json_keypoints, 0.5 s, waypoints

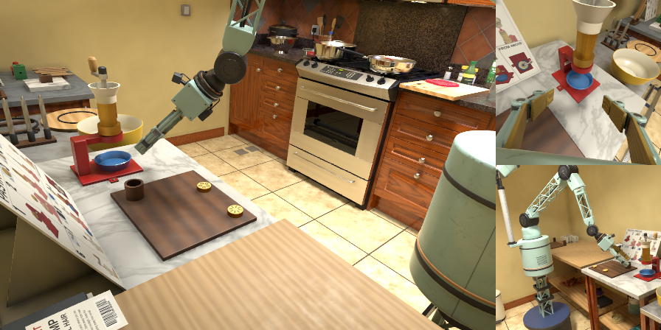R -823 -402 902, -53 -45 -72, -64 77 0, 126. Base. Camera 64 -814 1299, -66 61 -44, 65 76 7
{"arm": {"points": [-759.6, -348.7, 988.6, -776.6, -458.1, 902.3, -870.1, -346.4, 902.0]}, "base": [0.0, 0.0, 0.000]}

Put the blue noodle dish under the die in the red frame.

{"done": true}
